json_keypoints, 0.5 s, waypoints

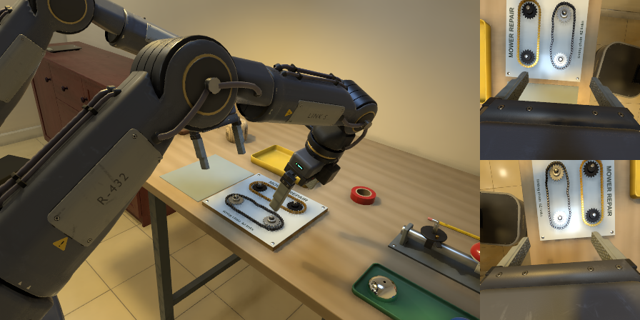R 630 -58 117, -6 37 -93, 99 16 0, 110. L 597 154 118, 6 -37 -93, -99 -16 0, 110. Camera 168 -482 510, 53 71 -46, 81 -59 4
{"right": {"points": [637.9, -102.3, 228.5, 566.5, -68.8, 117.3, 694.3, -47.5, 117.1]}, "left": {"points": [590.3, 198.5, 228.9, 533.2, 143.9, 117.7, 661.2, 164.7, 117.4]}}

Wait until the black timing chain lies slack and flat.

{"done": true}
